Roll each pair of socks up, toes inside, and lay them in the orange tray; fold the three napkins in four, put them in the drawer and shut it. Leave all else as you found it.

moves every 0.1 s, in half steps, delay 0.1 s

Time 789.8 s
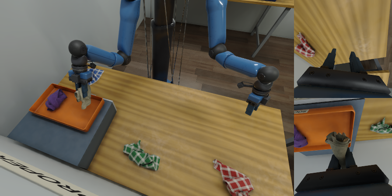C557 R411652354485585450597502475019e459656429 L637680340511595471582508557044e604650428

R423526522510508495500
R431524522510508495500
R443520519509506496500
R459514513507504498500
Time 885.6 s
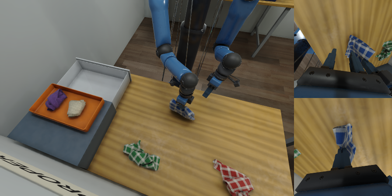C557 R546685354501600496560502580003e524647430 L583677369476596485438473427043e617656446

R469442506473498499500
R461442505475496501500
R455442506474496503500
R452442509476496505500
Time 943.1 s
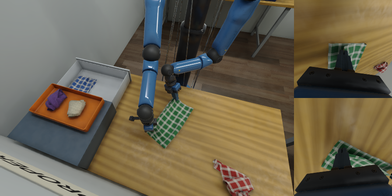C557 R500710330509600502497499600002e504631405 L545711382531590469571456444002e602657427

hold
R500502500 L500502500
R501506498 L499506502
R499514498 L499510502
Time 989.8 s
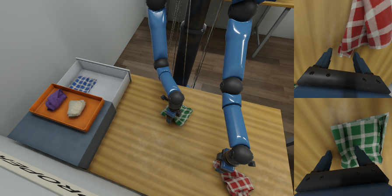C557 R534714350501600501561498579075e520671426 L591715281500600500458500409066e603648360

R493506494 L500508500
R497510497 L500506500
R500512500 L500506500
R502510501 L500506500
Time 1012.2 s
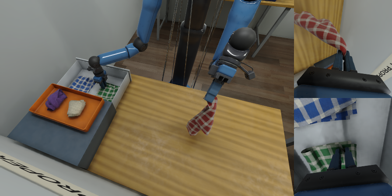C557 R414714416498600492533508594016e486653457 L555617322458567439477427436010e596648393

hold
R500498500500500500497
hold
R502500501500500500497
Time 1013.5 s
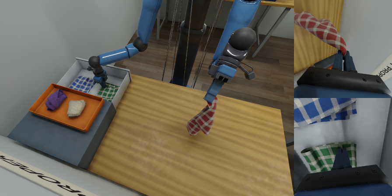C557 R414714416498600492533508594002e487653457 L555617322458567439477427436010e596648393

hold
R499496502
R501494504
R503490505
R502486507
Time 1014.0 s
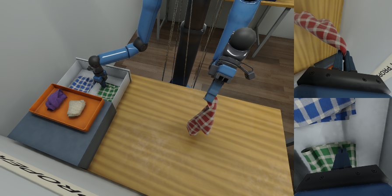C557 R414714416498600492533508594002e487653457 L555617322458567439477427436010e596648393

R503486511502500501500
R504490514504500499500
R504494514507500498500
R504496516509500496500
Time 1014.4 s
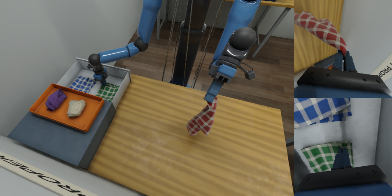C557 R415711419498600494533506594002e488654458 L555617322458567439477427436010e596648393

R504500516509500496500
R506502514
R507504512502500499500
R505506512
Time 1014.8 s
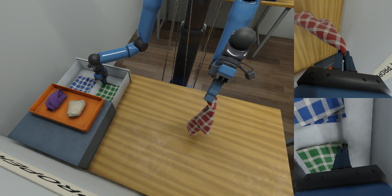C557 R416711422500600499533501594002e488654457 L555617322458567439477427436010e596648393

R502506509
R501504504
R501502502
hold
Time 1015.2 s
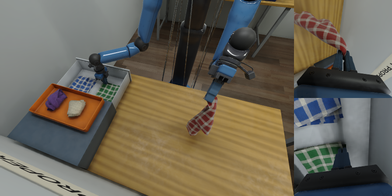C557 R416712423500600500533500594002e488654458 L555617322458567439477427436010e596648393

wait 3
R500500500502500501510
R500500500502500501506
R500498500500500500513
R500498500
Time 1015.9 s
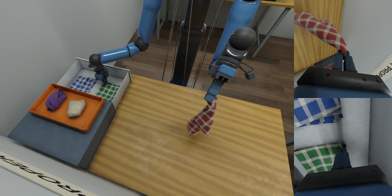C557 R416712424500600500533500594004e488654458 L555617322458567439477427436010e596648393

R501498498500500500517
R501492498
R499486498500500500505
R499474496500502500500
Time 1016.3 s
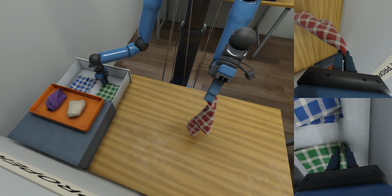C557 R416712423500600500533500594023e488654458 L555617322458567439477427436010e596648393

R502460492500502500503
R505446489500504500500
R508432488499508502500
R511420482496510507500
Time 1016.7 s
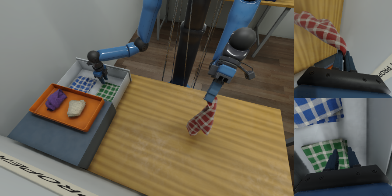C557 R417703422500600500535500594031e488654457 L555617322458567439477427436010e596648393

R516416480492512514503
R520420481487516517500
R521430483482518518500
R513458489488512511500
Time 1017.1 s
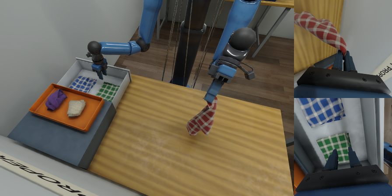C557 R420686418490599495543509590034e491655458 L555617322458567439477427436010e596648393

hold
R498500499498500499500
hold
hold
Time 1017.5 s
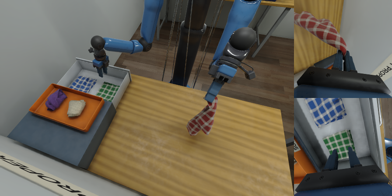C557 R422680416485598490547516587034e494655459 L555617322458567439477427436010e596648393

R501500502
hold
hold
hold
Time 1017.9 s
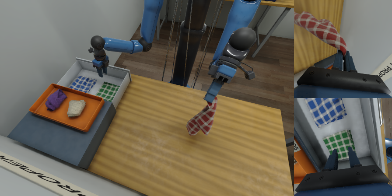C557 R422680416485598489547517587034e494655459 L555617322458567439477427436010e596648393

R512484495493510502500
R524470490484520504500
R531470488480526503500
R532478489482528499500
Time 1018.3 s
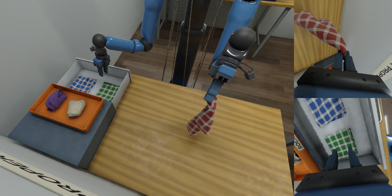C557 R424677415482597485553522582034e496656460 L555617322458567439477427436010e596648393

R534482489481528493500
R534482489482528491503
R532482490482528491500
R532484490482528491500
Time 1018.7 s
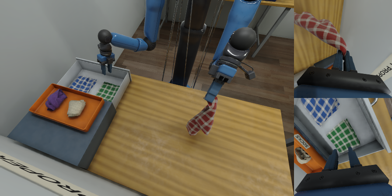C557 R432673413481595476570530565034e501657463 L555617322458567439477427436010e596648393

R534484491484528489500
R536482490484526489500
R536482490485526487500
R534482489485526487500
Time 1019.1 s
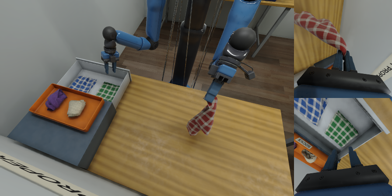C557 R439669411482593468584531544037e506658466 L555617322458567439477427436010e596648393

R532482490485528487500
R532482490485526485500
R534482491487526486500
R536482490487526486500
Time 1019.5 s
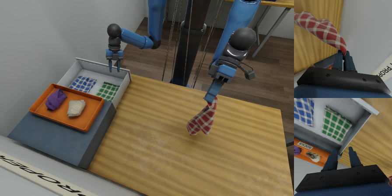C557 R446665408484591461594526523037e510658468 L555617322458567439477427436010e596648393

R539484486488522484500
R542488483490518485500
R550492477490510483500
R558494471493504481500
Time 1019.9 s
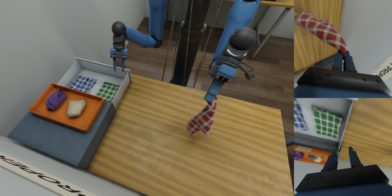C557 R455662405487589456599516504037e513658470 L555617322458567439477427436010e596648393

R566500465493498481500
R572504460492492483500
R577506456489488487500
R582508453484486489500
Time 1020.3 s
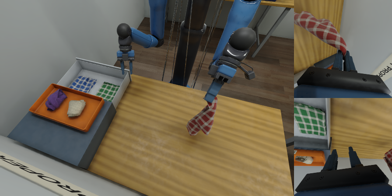C557 R469662398499587451600503504037e515658473 L555617322458567439477427436010e596648393

R582508453479488492500
R582508453474490495500
R582510453471490498500
R580512452471490498500
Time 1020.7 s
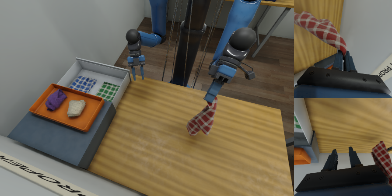C557 R487663387509579439599499512037e520657481 L555617322458567439477427436010e596648393

R581514450474492497500
R579516450474492495500
R577520449474492495500
R575524449476494497500
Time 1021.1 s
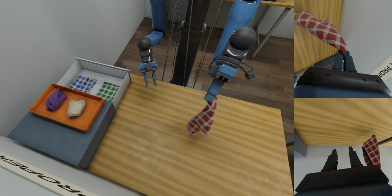C557 R505667377515566426598499519037e519655492 L555617322458567439477427436010e596648393

R574526446478494496500
R574526446476492495500
R574526446476492495500
R574526446478494496500
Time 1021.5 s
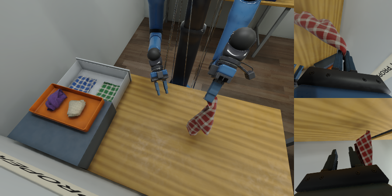C557 R521672365521552417597499524037e513655493 L555617322458567439477427436010e596648393

R571526448478494496500
R568524451478494496500
R558520458483496495500
R547516468487496496500
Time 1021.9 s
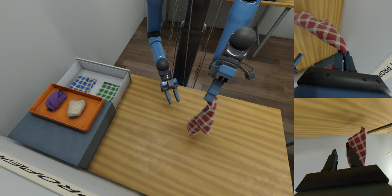C557 R537678354526537411596500528037e509656486 L555617322458567439477427436010e596648393

R531510478490496499500
R518506487494498500500
R508502494
hold
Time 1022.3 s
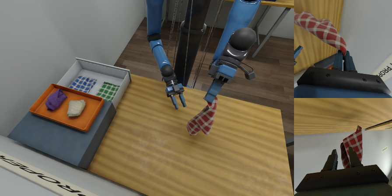C557 R544681349529530409595500530037e509657480 L555617322458567439477427436010e596648393

hold
R499498496500498500500
R498494493500494500500
R496490486500488500500
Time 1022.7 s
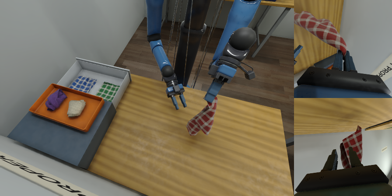C557 R545681348529530409595500531037e510657480 L555617322458567439477427436010e596648393

R493486481498484499500
R492482477498480499500
R491480474498476499500
R492478471499476498500
